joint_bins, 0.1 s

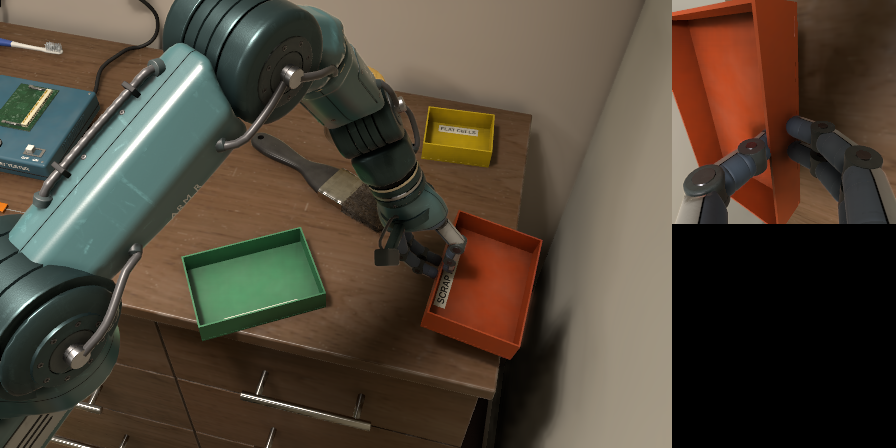R joints 57 -40 60 89 -53 32 -67, 497 -330 77, 4 -45 -89, -8 89 -45, 3, tips 0 -9 123, 10 8 123, -10 8 123. Torso joints 874. Camera -27 -422 802, 57 25 -78, 41 -91 1

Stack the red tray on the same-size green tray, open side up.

128 125 126 131 128 130 133 0 128 128 128 128 128 128 128 128 128 128
